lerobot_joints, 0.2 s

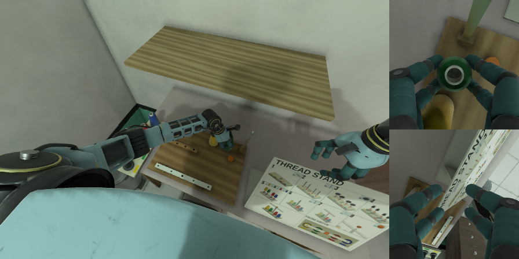R joints 79 82 -74 130 -88 95 23, 360 -301 334, -1 0 -100, -91 -41 1, 29, tips 19 -23 131, 19 23 131, -19 23 131, -19 -23 131. L joints 37 13 -61 72 -127 58 -122, 489 -45 78, 13 -48 -87, -96 -27 0, 26, tips 19 21 130, 19 -21 130, -19 -23 131, -19 23 131. Torso joints 845. Base. Head 18 58. Camera 119 19 730, 50 16 -85, 31 -95 0
{"right_j1.pos": 79.2, "right_j2.pos": 82.4, "right_j3.pos": -74.1, "right_j4.pos": 130.2, "right_j5.pos": -87.7, "right_j6.pos": 95.2, "right_j7.pos": 23.5, "right_grip.pos": 26, "right_thumb_x.pos": 18.6, "right_thumb_y.pos": -23.1, "right_thumb_z.pos": 131.1, "right_index_x.pos": 18.6, "right_index_y.pos": 22.5, "right_index_z.pos": 130.8, "right_middle_x.pos": -18.6, "right_middle_y.pos": 23.0, "right_middle_z.pos": 131.1, "right_ring_x.pos": -18.6, "right_ring_y.pos": -22.6, "right_ring_z.pos": 130.9, "left_j1.pos": 36.9, "left_j2.pos": 13.1, "left_j3.pos": -60.6, "left_j4.pos": 72.4, "left_j5.pos": -126.6, "left_j6.pos": 57.5, "left_j7.pos": -121.6, "left_grip.pos": 24, "left_thumb_x.pos": 19.2, "left_thumb_y.pos": 21.5, "left_thumb_z.pos": 130.5, "left_index_x.pos": 18.6, "left_index_y.pos": -21.1, "left_index_z.pos": 130.5, "left_middle_x.pos": -18.6, "left_middle_y.pos": -22.8, "left_middle_z.pos": 131.1, "left_ring_x.pos": -18.6, "left_ring_y.pos": 22.9, "left_ring_z.pos": 130.8, "t1.pos": 844.5, "forward.pos": 0.0, "left.pos": 0.0, "turn_left.pos": 0.0, "pan.pos": 17.9, "tilt.pos": 57.9}

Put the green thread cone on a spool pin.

{"right_j1.pos": 79.2, "right_j2.pos": 82.4, "right_j3.pos": -74.1, "right_j4.pos": 130.3, "right_j5.pos": -87.7, "right_j6.pos": 95.2, "right_j7.pos": 23.5, "right_grip.pos": 27, "right_thumb_x.pos": 18.6, "right_thumb_y.pos": -22.9, "right_thumb_z.pos": 131.0, "right_index_x.pos": 18.6, "right_index_y.pos": 22.9, "right_index_z.pos": 130.9, "right_middle_x.pos": -18.6, "right_middle_y.pos": 23.0, "right_middle_z.pos": 130.7, "right_ring_x.pos": -18.6, "right_ring_y.pos": -22.3, "right_ring_z.pos": 130.7, "left_j1.pos": 37.0, "left_j2.pos": 15.9, "left_j3.pos": -59.6, "left_j4.pos": 79.8, "left_j5.pos": -127.3, "left_j6.pos": 61.1, "left_j7.pos": -117.5, "left_grip.pos": 10, "left_thumb_x.pos": 18.2, "left_thumb_y.pos": 12.5, "left_thumb_z.pos": 127.5, "left_index_x.pos": 18.6, "left_index_y.pos": -8.2, "left_index_z.pos": 126.5, "left_middle_x.pos": -18.6, "left_middle_y.pos": -6.8, "left_middle_z.pos": 126.1, "left_ring_x.pos": -18.6, "left_ring_y.pos": 7.9, "left_ring_z.pos": 125.8, "t1.pos": 844.6, "forward.pos": -0.1, "left.pos": 0.0, "turn_left.pos": 0.0, "pan.pos": 17.8, "tilt.pos": 57.9}
